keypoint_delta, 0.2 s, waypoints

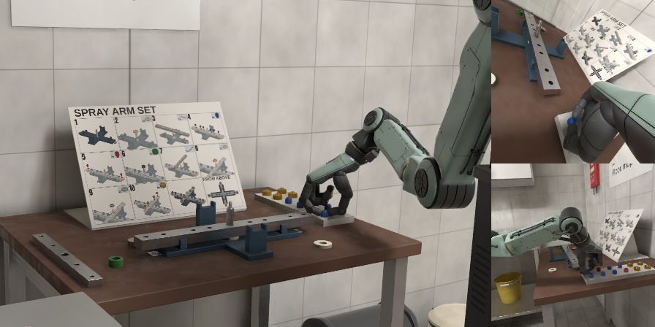R 207 471 1768, 0 100 0, -97 0 25, 4, tips 22 38 128, 25 71 130, 8 52 87, -14 49 77. Base. Camera 487, 1 19 98, 100 -3 0

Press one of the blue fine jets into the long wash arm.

R500500500496500501504500499t501509496i501492496m500500496r500500497
